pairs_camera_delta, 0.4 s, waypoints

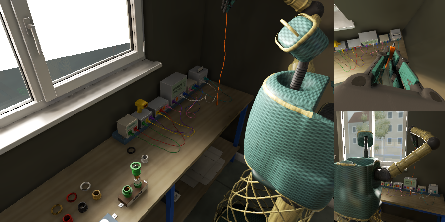R 366 -641 1516, -19 46 87, 92 -23 32, 11. Camera 1162, 1 -81 -59

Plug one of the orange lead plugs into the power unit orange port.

position x=+0 y=+0 z=+0 grip=-10
